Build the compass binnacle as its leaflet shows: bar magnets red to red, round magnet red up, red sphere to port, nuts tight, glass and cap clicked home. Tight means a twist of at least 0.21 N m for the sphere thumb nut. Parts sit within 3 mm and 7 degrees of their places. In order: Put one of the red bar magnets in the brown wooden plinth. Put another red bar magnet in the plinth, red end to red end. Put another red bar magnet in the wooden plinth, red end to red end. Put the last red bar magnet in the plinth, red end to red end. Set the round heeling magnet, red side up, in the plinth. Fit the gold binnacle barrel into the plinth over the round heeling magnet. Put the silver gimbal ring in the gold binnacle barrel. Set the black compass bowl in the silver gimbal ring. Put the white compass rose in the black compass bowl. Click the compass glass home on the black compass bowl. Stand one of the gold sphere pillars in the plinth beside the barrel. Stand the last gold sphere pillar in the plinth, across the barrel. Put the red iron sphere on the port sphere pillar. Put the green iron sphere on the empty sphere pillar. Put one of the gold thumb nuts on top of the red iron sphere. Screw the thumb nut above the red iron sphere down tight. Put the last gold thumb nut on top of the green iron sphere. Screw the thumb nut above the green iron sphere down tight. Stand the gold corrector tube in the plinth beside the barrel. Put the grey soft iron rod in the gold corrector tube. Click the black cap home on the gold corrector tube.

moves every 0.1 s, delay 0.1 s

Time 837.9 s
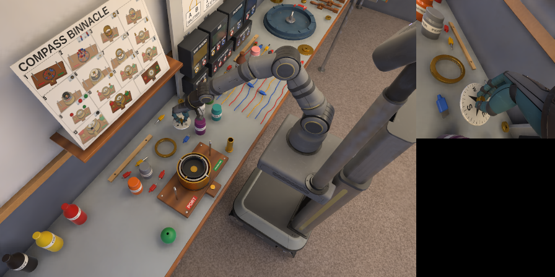C558 R474744429500600500401500516007t513526604i521544605m505548605e565654423

R515479446500497500500
R516478441500497500500
R516477439500497499500
R516478440500497499500
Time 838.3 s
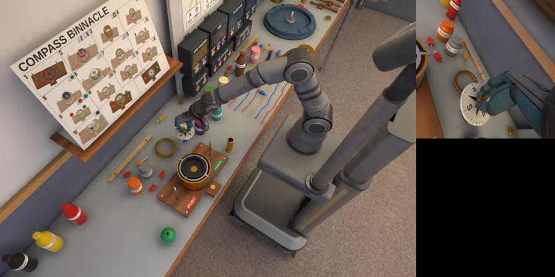C558 R479737411499600500401499512007t513526604i521544605m505548605e571648413

R515479443500497500500
R516480442500497500500
R516482441499497500500
R516487440499497500500
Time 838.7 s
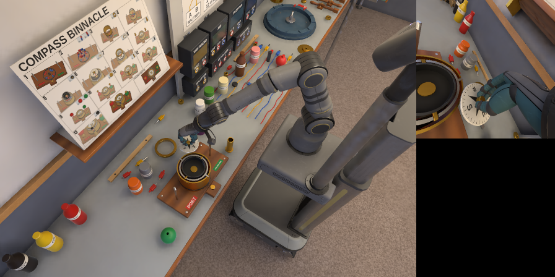C558 R484730391499600500400499509007t513526604i521544605m505548605e577644405

R515495444500497500500
R512507455500497500500
R509516468
R505516483
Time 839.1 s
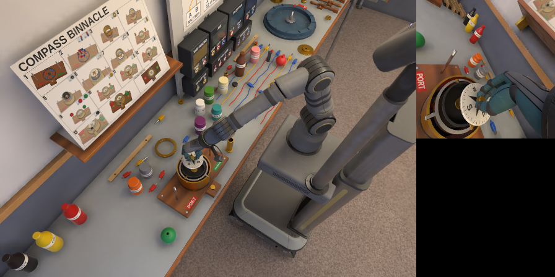C558 R489729374499600500400499506007t513526604i521544605m505548605e580643399

hold
hold
hold
hold
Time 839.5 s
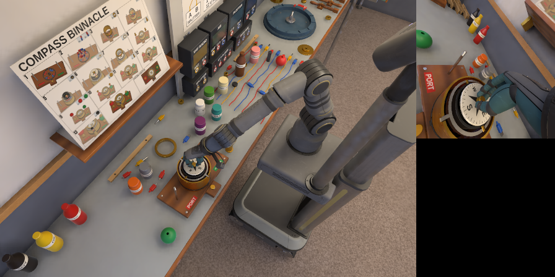C558 R490733371500600500400500505007t513526604i521544605m505548605e578644397

hold
hold
R500499502t502515495m499491495
R500498502
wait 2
